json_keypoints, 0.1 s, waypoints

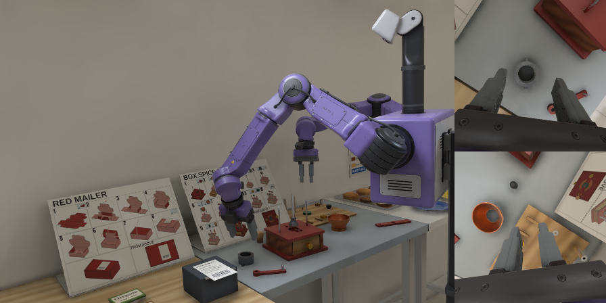R 481 -138 194, -7 18 -98, 94 33 0, 26. L 500 284 103, 3 -38 -92, -99 -11 1, 68. Base. Camera -265 1341 568, 60 -79 -15, -80 -60 -7
{"right": {"points": [489.2, -159.8, 311.4, 459.2, -145.8, 193.7, 503.0, -130.3, 193.6]}, "left": {"points": [496.3, 330.0, 213.9, 456.8, 278.8, 103.7, 544.2, 288.9, 102.7]}, "base": [0.0, 0.0, 0.000]}

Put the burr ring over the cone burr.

{"right": {"points": [504.5, -228.8, 283.8, 477.8, -220.1, 164.8, 522.7, -208.3, 164.7]}, "left": {"points": [493.4, 328.6, 178.6, 461.0, 271.0, 69.2, 546.8, 290.3, 68.9]}, "base": [0.1, 0.0, 0.000]}
